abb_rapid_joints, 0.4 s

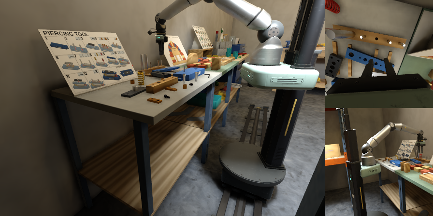R joints 5 51 -25 64 21 69 -24, 664 -206 951, 0 0 -100, -10 -100 0, 32. Torso joints 507. Base. Camera 421 1015 1020, 18 -91 -38, -98 -19 -3
MoveAbsJ [5.3,51.1,-25.2,63.9,20.5,69.3,-23.9], vmax, fine, tool0;
g_MoveTo 31.7;
Set_torso [506.6];
Set_base [0.0,0.0,0.0];

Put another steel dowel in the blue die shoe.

MoveAbsJ [12.5,62.1,-23.8,43.7,21.6,77.0,-23.2], vmax, fine, tool0;
Set_base [-0.1,-0.2,0.0];
